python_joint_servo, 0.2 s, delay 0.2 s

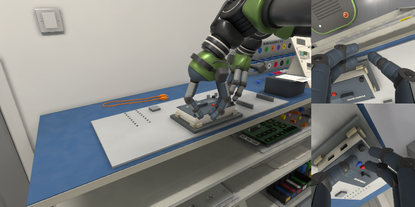R joints -45 -11 110 -16 -77 -98, 331 71 83, -12 45 -88, -85 42 33, 13, tips 0 -17 146, 12 17 147, -12 9 144. L joints -11 -41 133 -39 -82 -103, 234 262 104, 0 1 -100, 44 90 1, 14, tips 0 16 145, 12 -15 147, -12 -15 146. Torso joints 740. Base. Camera -104 566 308, 84 -41 -36, -46 -89 -7
right.servo_j([-0.787, -0.191, 1.921, -0.271, -1.341, -1.704])
right.gripper.move(0.013)
right.move_thumb(0.000, -0.017, 0.146)
right.move_index(0.012, 0.017, 0.147)
right.move_middle(-0.012, 0.009, 0.144)
left.servo_j([-0.191, -0.720, 2.321, -0.683, -1.426, -1.793])
left.gripper.move(0.014)
left.move_thumb(0.000, 0.016, 0.145)
left.move_index(0.012, -0.015, 0.147)
left.move_middle(-0.012, -0.015, 0.146)
torso.move(0.740)
base.move(0.000, 0.000, 0.000)

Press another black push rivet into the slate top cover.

right.servo_j([-0.848, -0.120, 1.869, -0.403, -1.443, -1.697])
right.move_thumb(0.000, -0.015, 0.145)
right.move_index(0.012, 0.015, 0.147)
right.move_middle(-0.012, 0.014, 0.146)
left.move_thumb(0.000, 0.016, 0.146)
left.move_middle(-0.012, -0.016, 0.147)
